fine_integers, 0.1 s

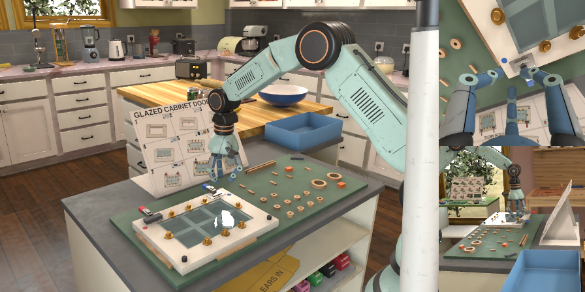R 556 53 90, 1 1 -100, 83 56 1, 34, tips 0 -25 147, 21 12 147, -21 12 147. Base. Camera -227 728 586, 71 -60 -35, -64 -77 0
55553,5266,9022,14682,27711,198,3385,0,-2536,14655,2145,1221,14675,-2148,1228,14659,0,0,0

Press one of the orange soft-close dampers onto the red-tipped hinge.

55540,-125,9085,12876,28575,9,3402,0,-2546,14654,2160,1219,14670,-2163,1225,14654,-7,2,0
